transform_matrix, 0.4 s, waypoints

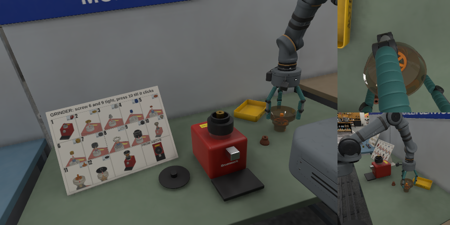R 540 -158 77, -1 -1 -100, 0 -100 1, 113. Base. Camera -139 465 542, 88 -18 -44, -25 -96 -12
matrix: 1.000 0.000 -0.005 0.540 0.000 -1.000 -0.008 -0.158 -0.005 0.008 -1.000 0.077; gripper: 0.113
base: 0.000 0.000 0.000

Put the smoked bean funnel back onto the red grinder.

matrix: 1.000 -0.005 -0.001 0.541 -0.005 -1.000 -0.005 -0.158 -0.001 0.005 -1.000 0.078; gripper: 0.096
base: 0.000 0.000 0.001
